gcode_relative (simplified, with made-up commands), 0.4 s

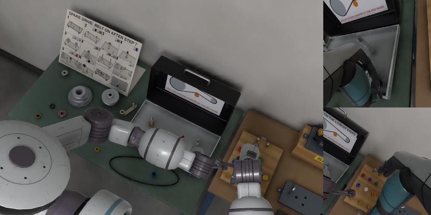R 520 -473 1116, 0 0 -100, 100 0 0, 119, tips 21 -14 152, 30 130 154, 6 130 155. L 533 -312 846, -13 -10 -99, -79 -59 16, 0, tips 24 -49 133, 28 -64 135, 9 -54 90. Base. Camera -144 -411 2537, 45 20 -87, 48 -88 5

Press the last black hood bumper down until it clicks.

T2 G91 G1 X0.5 Y0.4 Z-16.8
T2 M100 (thumb) 0.9 -6.3 -3.5
T2 M100 (index) 1.6 5.1 -3.5
T2 M100 (middle) 0.1 -1.6 -4.4
